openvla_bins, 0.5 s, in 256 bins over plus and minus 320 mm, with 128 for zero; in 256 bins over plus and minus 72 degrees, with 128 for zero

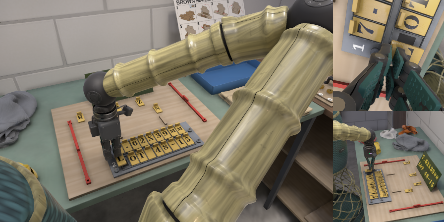R -169 127 755, -2 79 61, 45 55 -70, 5. Base. Camera 632, 2 -79 -61

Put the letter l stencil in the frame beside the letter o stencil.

132 130 133 128 128 128 0 128 128 128
